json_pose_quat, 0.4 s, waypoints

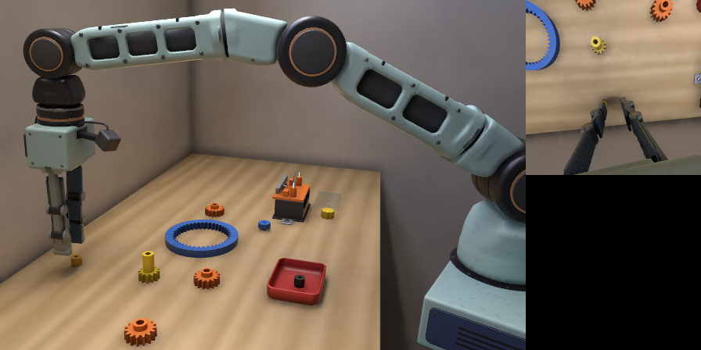R 594 379 65, 3 2 -100, -51 86 0, 32. Base. Camera -37 765 397, 54 -78 -31, -82 -58 3
{"arm": {"position": [0.594, 0.379, 0.065], "rotation": [0.015, -0.265, 0.964, 0.005], "gripper": 0.032}, "base": [0.000, 0.000, 0.000]}

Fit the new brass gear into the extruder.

{"arm": {"position": [0.610, 0.360, 0.042], "rotation": [0.022, -0.275, 0.961, 0.005]}}
